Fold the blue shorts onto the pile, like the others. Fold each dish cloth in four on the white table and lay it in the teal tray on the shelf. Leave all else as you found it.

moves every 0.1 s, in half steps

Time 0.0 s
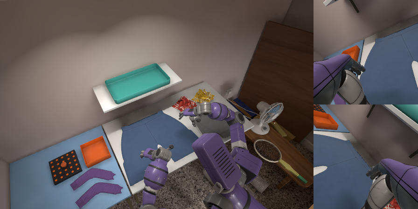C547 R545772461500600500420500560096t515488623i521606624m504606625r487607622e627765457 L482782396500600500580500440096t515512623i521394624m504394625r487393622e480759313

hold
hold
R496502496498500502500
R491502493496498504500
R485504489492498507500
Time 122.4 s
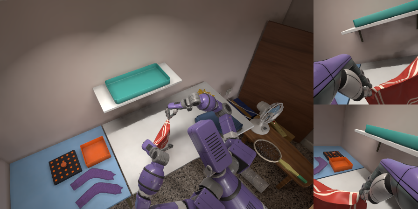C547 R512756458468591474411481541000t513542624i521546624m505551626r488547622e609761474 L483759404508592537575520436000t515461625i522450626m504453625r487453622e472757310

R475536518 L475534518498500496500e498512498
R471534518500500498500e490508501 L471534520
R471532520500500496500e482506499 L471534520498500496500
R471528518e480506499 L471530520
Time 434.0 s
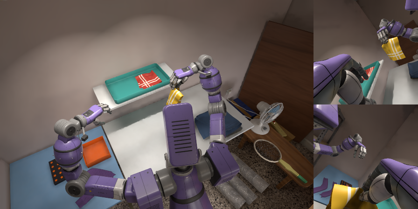C547 R519683456455588486416453472000t515538626i520553626m505552628r488547622e582714439 L428687408528586542451551429048t515485625i521422625m504422625r487421622e400724338

R500452500e489450491 L500454500500500502500e506454502
R500460500e491458491 L500460500e506460500
R500464500e493462490 L500464500e506464502
R500468500e491466491 L500468500e506470502
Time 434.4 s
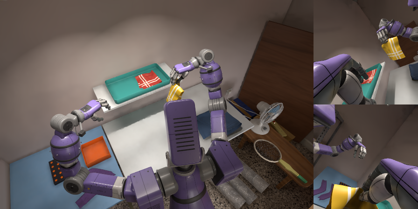C547 R519675456455588486416453472000t515538626i520553626m505552628r488547622e580704437 L428679408528586542450550429048t515485625i521422625m504422625r487421622e401716339

R500472502e489468489 L500472502e508472503
R498480502e493470486 L500478504e510472493
R498488504500500500500e493478488 L498486504500500498500e508480493
R498502506e492494497 L498500504498500498500e504496502
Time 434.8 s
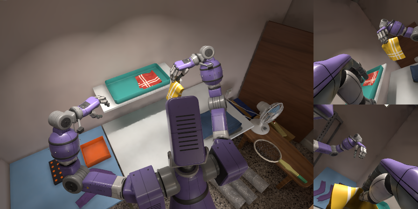C547 R519672457455588486416453472000t515538626i520553626m505552628r488547622e578698434 L428675409529586542451551429048t515485625i521422625m504422625r487421622e403710338

R498506504498500498500 L498508504
hold
hold
hold
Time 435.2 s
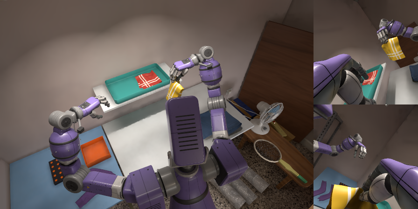C547 R519672457456589485416454472000t515538626i520553626m505552628r488547622e577699434 L428676409529586541451550429048t515485625i521422625m504422625r487421622e403711339

R500498500
hold
hold
hold
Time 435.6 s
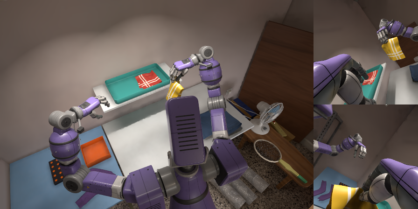C547 R519672457456589485416454472000t515538626i520553626m505552628r488547622e577699434 L428676409529586541451550429048t515485625i521422625m504422625r487421622e403711339

hold
hold
L500498500
hold
